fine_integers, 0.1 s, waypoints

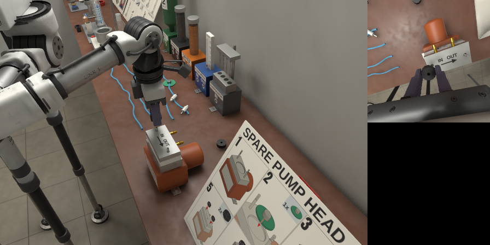R 544 -178 172, 0 1 -100, 21 -98 -1, 29. Base. Camera 601 -773 662, 2 75 -66, 100 -7 -5
54383,-17826,17169,-31170,-3251,31,2864,0,0,0

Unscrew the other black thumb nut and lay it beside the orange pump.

54508,-12633,15728,-31371,-1257,150,1887,-4,29,1
